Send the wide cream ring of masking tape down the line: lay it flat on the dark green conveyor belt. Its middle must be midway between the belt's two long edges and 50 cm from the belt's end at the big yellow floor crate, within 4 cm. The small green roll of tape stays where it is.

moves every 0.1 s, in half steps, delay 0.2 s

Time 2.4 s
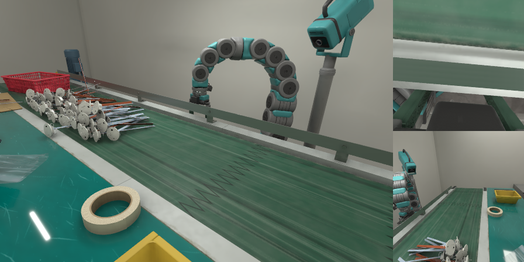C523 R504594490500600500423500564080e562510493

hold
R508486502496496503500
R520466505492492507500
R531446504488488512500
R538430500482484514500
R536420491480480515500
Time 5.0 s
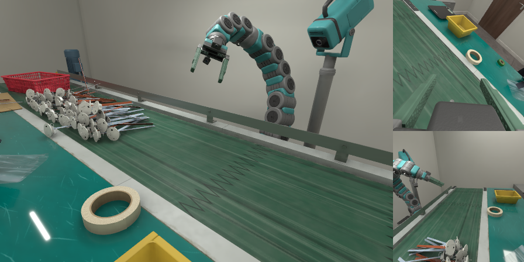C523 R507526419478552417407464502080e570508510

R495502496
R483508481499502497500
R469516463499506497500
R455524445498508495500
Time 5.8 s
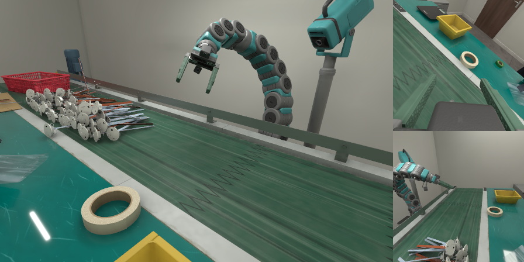C523 R494533404475551418405469510080e559508498

R439534428497514492500
R442536427497514492500
R444536428495516491500
R444538428495518491500
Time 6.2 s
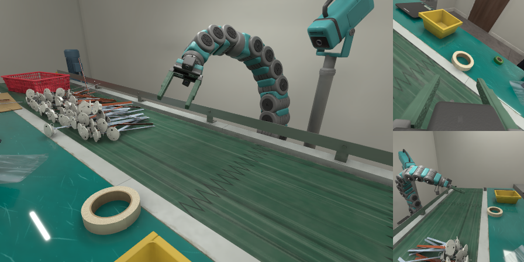C523 R481541387470553420405476520058e550510481

R443542430495518491500
R445542429496520489500
R443544430494522488500
R446544432494522488500
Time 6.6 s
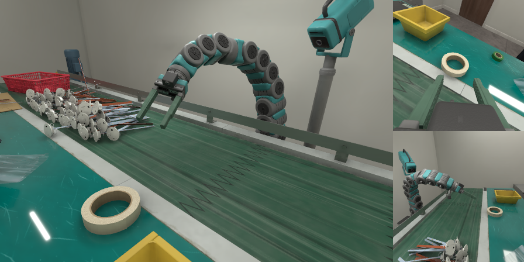C523 R468551371464554424407484533054e541514463

R449548435495522487500
R454546442494522488500
R459544451494520490500
R470532466495516493500
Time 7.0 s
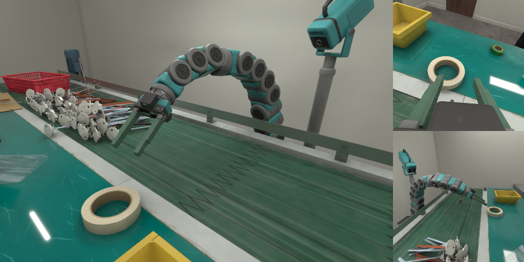C523 R457562356458556429412495548054e534521446

R480528477496512494500
R490514489
hold
hold
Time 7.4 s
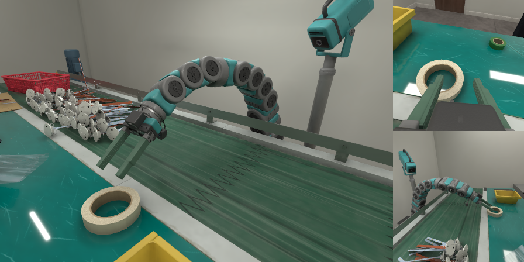C523 R452568350454556431417500555054e531525438

hold
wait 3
R500496504
hold
hold
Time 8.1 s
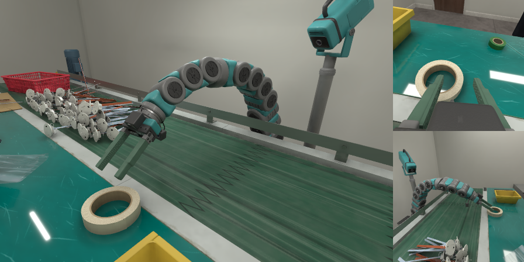C523 R452568350454556431417500555054e531525439

hold
R495510493
R487524485501500498500
R481536475
R480542473
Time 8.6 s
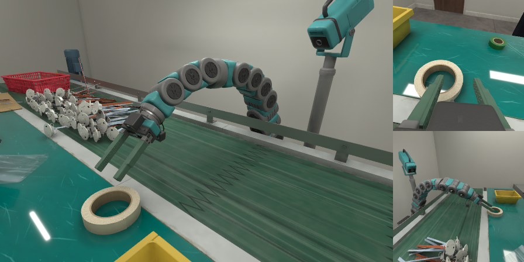C523 R451570348454556431417500555054e529527437

R482542473
R485530480500500500460
R491518487500500500460
R495510493500500500460
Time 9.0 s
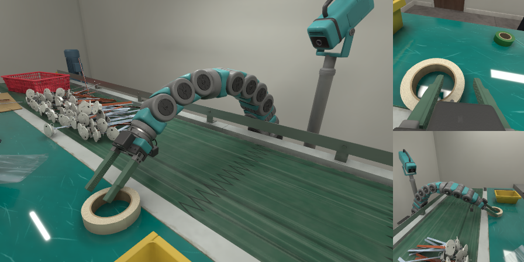C523 R447579343455557432417500555054e524533431

R497506496
R500502500500500500460
R502498501499500502463
hold
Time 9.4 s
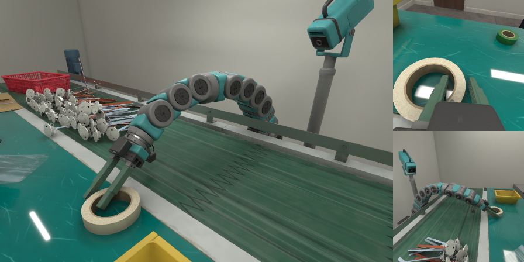C523 R446581341455557432417500555028e523534430

R499498502
hold
hold
hold
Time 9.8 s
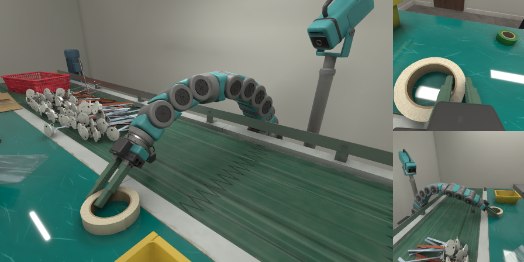C523 R446581341454557431417500555020e523534430

R507480503
R515462505
R536452513498496499500
R557452516498492499500
R578460522500484500500
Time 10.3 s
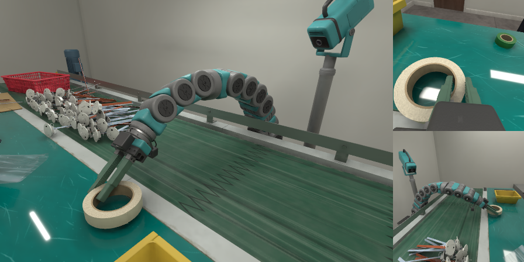C523 R450575342455557431416500554020e527530432

R592478526501480498500
R598486527501478498500
R600496528501476498500e539474552
R600498528501476498500
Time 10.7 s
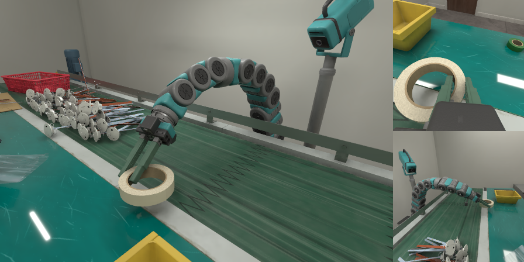C523 R469569348465556425410500543020e537522443

R600502533501476498500
R601500531501476498500
R599506530501478498500
R601506531501478498500
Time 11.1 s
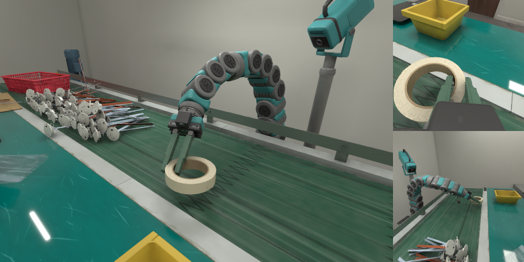C523 R491569354478556420403500526020e545518456

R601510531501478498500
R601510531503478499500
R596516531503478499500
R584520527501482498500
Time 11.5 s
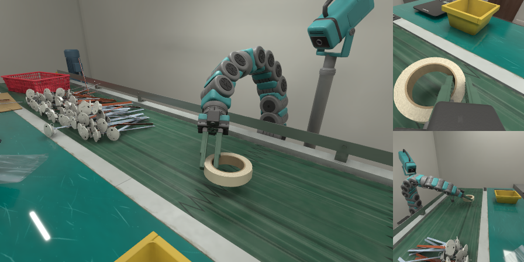C523 R513571361491556418401500511020e552517468

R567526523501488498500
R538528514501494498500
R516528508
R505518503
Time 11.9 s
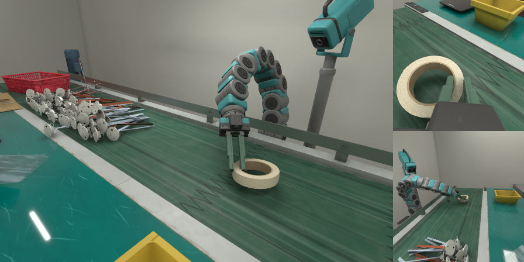C523 R527577366499556417400500502004e554519476

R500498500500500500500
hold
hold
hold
